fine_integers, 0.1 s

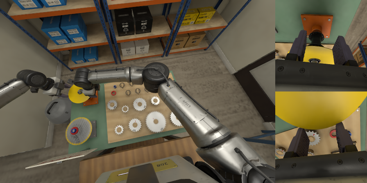R 475 221 140, 3 16 -99, 99 -16 0, 55. L 508 395 144, -2 -16 -99, 99 -16 1, 54. Base. Camera 215 -11 686, 35 -7 -93, -19 -98 0
47504,22144,13994,-23106,-19635,-1916,5476,50811,39494,14392,23081,19561,-1819,5375,0,0,0

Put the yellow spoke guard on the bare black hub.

47643,22321,14028,-23181,-19501,-2043,5400,50669,39115,14361,23157,19422,-1942,5297,0,16,0
